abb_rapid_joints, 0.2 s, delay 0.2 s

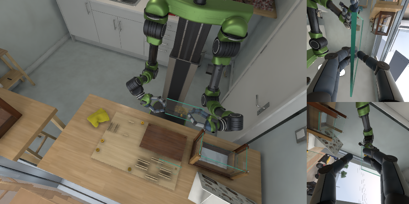R joints 3 -4 129 50 -90 -84, 457 -15 1196, 10 99 3, -51 2 86, 24, tips 0 -21 146, 12 20 147, -12 20 146. L joints 21 17 117 82 -81 -136, 519 143 1318, -12 -99 0, 99 -12 0, 0, tips 0 6 145, 12 -9 146, -12 -9 146. Torso joints 716. Base. Camera 982 57 2038, -53 -14 -83, -34 94 6
T_ROB_R: MoveAbsJ [2.7,-3.5,129.1,50.0,-90.1,-84.1], vmax, fine, tool0;
T_ROB_R: g_MoveTo 23.9;
T_ROB_R: Set_thumb [0.0,-20.9,145.8];
T_ROB_R: Set_index [11.5,20.1,146.5];
T_ROB_R: Set_middle [-11.5,20.1,146.4];
T_ROB_L: MoveAbsJ [21.1,16.8,116.6,81.7,-81.0,-136.1], vmax, fine, tool0;
T_ROB_L: g_MoveTo 0.0;
T_ROB_L: Set_thumb [0.0,5.9,144.5];
T_ROB_L: Set_index [11.5,-8.8,145.8];
T_ROB_L: Set_middle [-11.5,-8.7,146.3];
Set_torso [716.4];
Set_base [0.0,0.0,0.0];

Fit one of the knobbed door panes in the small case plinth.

T_ROB_R: MoveAbsJ [9.3,3.9,126.8,61.0,-82.1,-111.2], vmax, fine, tool0;
T_ROB_R: g_MoveTo 24.0;
T_ROB_R: Set_thumb [0.0,-20.4,145.8];
T_ROB_R: Set_index [11.5,19.5,146.5];
T_ROB_R: Set_middle [-11.5,19.5,146.4];
T_ROB_L: MoveAbsJ [21.1,16.8,116.6,81.9,-80.9,-136.0], vmax, fine, tool0;
T_ROB_L: g_MoveTo 0.1;
T_ROB_L: Set_thumb [0.0,-17.2,131.4];
T_ROB_L: Set_index [11.5,12.0,134.9];
T_ROB_L: Set_middle [-11.5,14.2,133.3];
